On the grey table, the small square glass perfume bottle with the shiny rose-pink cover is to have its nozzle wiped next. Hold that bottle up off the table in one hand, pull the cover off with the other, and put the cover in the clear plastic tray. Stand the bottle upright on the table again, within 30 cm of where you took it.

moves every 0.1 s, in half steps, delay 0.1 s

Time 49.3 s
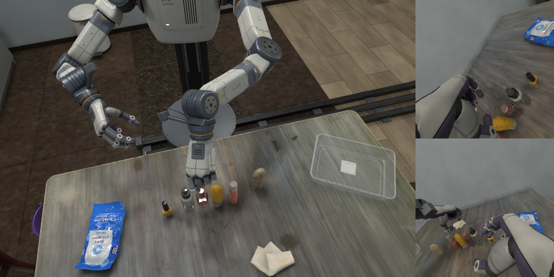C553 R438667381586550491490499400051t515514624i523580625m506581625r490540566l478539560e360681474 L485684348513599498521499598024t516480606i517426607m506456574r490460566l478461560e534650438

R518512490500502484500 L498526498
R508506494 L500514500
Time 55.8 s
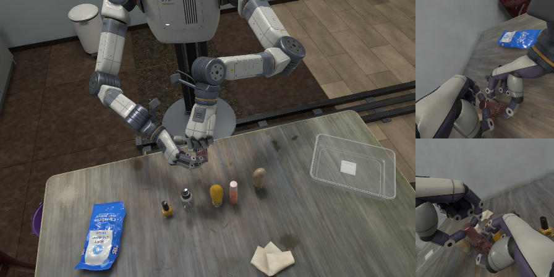C553 R484688375591542504505500400026t515526624i523567625m506569625r490540565l479539559e390690461 L486676375513599494542500591006t518468606i518439608m506455563r490457556l478458551e556653444

Rr500500501l500500501
Rt500496501m500497501
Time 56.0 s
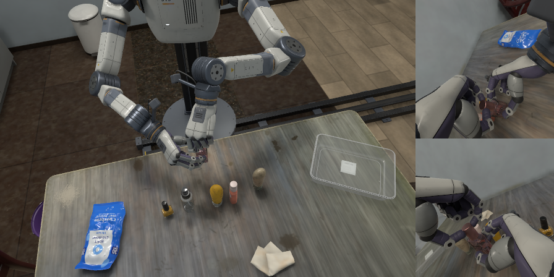C553 R484688375591542504505500400022t515529624i523564625m506567625r490540566l479539559e390690461 L486676375513599494542500591006t518468606i518439608m506455563r490457556l478458551e556653444

Ri501500500m500496501
Ri500501500m500496500
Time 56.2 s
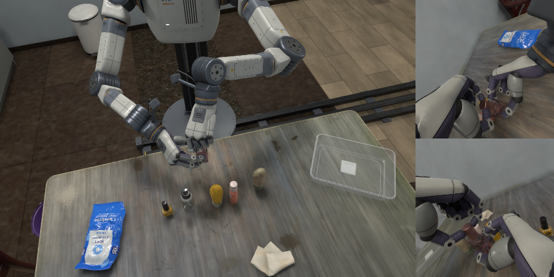C553 R484688375591542504505500400022t515527624i523563626m506565625r490540566l479539560e390690461 L486676375513599494542500591006t518468606i518439608m506455563r490457556l478458551e556653444

Ri500501500m500495500
Rm500495500
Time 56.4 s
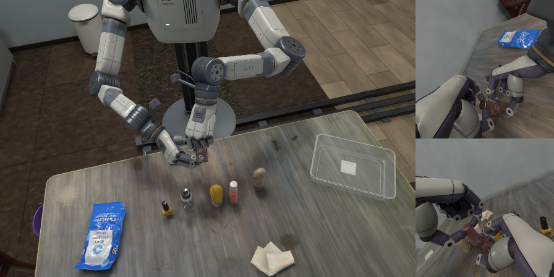C553 R484688375591542504505500400023t515525624i524564625m506562625r490540566l479539560e390690461 L486676375513599495542500591006t518468606i518439608m506455563r490457556l478458551e556653444

Rm500495500
Rt500503500i500499500m500499500
